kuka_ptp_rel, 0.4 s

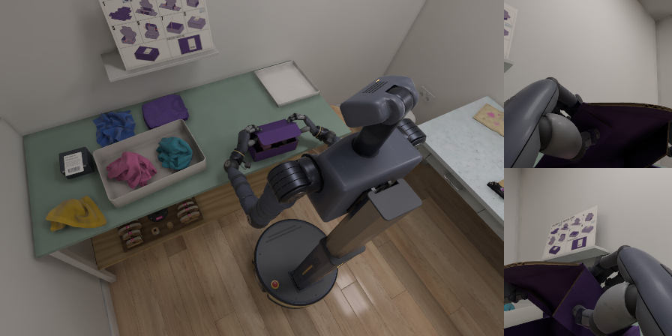R joints 0 8 -1 79 128 -58 -80, 501 -89 940, 31 93 -20, 59 -2 80, 29, tips 15 27 124, 21 70 126, 4 72 126, -13 69 121, -28 67 109. L joints 4 9 -4 77 129 -60 -78, 511 79 952, 25 -95 -18, -59 0 -81, 2, tips 15 -39 123, 19 -57 125, 4 -57 124, -12 -56 120, -27 -56 109. Torso joints 791. Base. Camera -228 527 2001, 46 -27 -85, -41 -91 6

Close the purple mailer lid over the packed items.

R: PTP_REL {A1 -0.88, A2 2.84, A3 2.98, A4 -0.62, A5 1.78, A6 -3.54, A7 1.06}
R: GRIP(33.9)
R: SET_thumb({thumb_x 0.3, thumb_y -2.2, thumb_z 0.0})
R: SET_index({index_x 0.2, index_y 4.7, index_z 0.5})
R: SET_middle({middle_x 0.0, middle_y 2.1, middle_z 0.0})
R: SET_ring({ring_x 0.0, ring_y 3.0, ring_z 0.8})
R: SET_little({little_x 0.0, little_y 1.4, little_z 0.0})
L: PTP_REL {A1 0.21, A2 -0.16, A3 -0.02, A4 -0.27, A5 0.07, A6 -0.44, A7 -0.37}
L: GRIP(0.5)
L: SET_index({index_x 0.0, index_y 1.0, index_z -0.9})
L: SET_ring({ring_x -0.5, ring_y -1.3, ring_z 0.0})
